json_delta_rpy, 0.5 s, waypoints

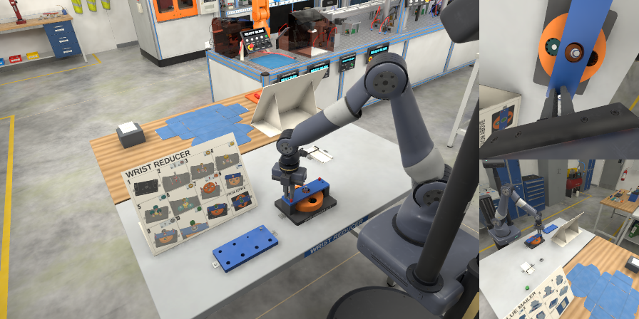R 393 267 84, 0 -1 -100, -82 -57 1, 9. Base. Camera -298 797 834, 74 -37 -56, -49 -87 -8

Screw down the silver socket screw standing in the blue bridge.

{"arm": {"position": {"x": 1.6, "y": 3.3, "z": 0.4}, "rotation": {"roll": 0.4, "pitch": 0.2, "yaw": 27.7}, "grip": 0.22}, "base": {"forward": 0.0, "left": 0.1, "turn_left": 0.0}}
